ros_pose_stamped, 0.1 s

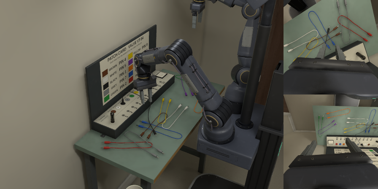R 394 -308 464, 0 0 -100, -10 100 0, 100. L 451 170 180, -18 12 -98, 55 84 0, 32. Base. Camera -248 1397 1110, 43 -73 -53, -86 -51 0
right_pose: {position: {x: 0.3936, y: -0.3079, z: 0.4643}, orientation: {x: 0.050, y: -0.999, z: -0.002, w: 0.000}}
right_gripper: {position: 0.1000}
left_pose: {position: {x: 0.4510, y: 0.1701, z: 0.1804}, orientation: {x: -0.283, y: -0.953, z: -0.033, w: 0.102}}
left_gripper: {position: 0.0323}
base: {forward: 0.0000, left: 0.0000, turn_left: 0.000}

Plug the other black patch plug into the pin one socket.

right_pose: {position: {x: 0.3936, y: -0.3079, z: 0.4642}, orientation: {x: 0.050, y: -0.999, z: -0.002, w: 0.000}}
left_pose: {position: {x: 0.4228, y: 0.1779, z: 0.1383}, orientation: {x: -0.307, y: -0.920, z: -0.080, w: 0.229}}
base: {forward: -0.0002, left: -0.0002, turn_left: 0.000}
